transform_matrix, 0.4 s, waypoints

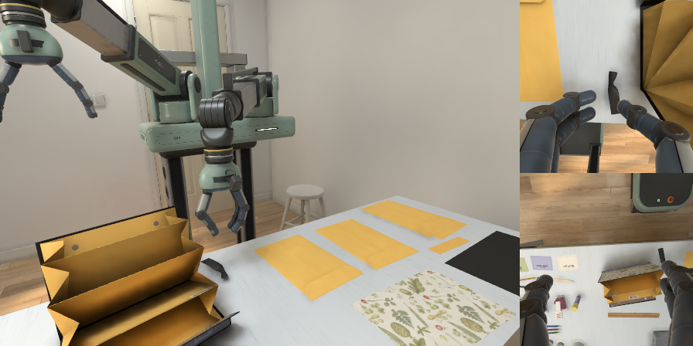R 444 -502 1126, 0 0 -100, 0 100 0, 126, tips 0 -75 146, 12 74 147, -12 74 147. L 577 -215 865, 2 -2 -100, 1 -100 2, 25, tips 0 22 145, 12 -20 146, -12 -21 146. Camera 1100 -399 1129, -85 46 -26, 48 88 -4
right matrix: -1.000 0.000 0.000 0.444 0.000 1.000 0.001 -0.502 0.000 0.001 -1.000 1.126; gripper: 0.126; thumb: 0.000 -0.075 0.146; index: 0.012 0.074 0.147; middle: -0.012 0.074 0.147
left matrix: 1.000 0.012 0.022 0.577 0.013 -1.000 -0.016 -0.215 0.022 0.017 -1.000 0.865; gripper: 0.025; thumb: 0.000 0.022 0.145; index: 0.012 -0.020 0.146; middle: -0.012 -0.021 0.146

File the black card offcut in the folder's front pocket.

right matrix: -1.000 0.000 0.000 0.444 0.000 1.000 0.000 -0.502 0.000 0.000 -1.000 1.126
left matrix: 1.000 0.031 0.000 0.579 0.031 -1.000 -0.002 -0.228 0.000 0.002 -1.000 0.778; middle: -0.012 -0.021 0.147
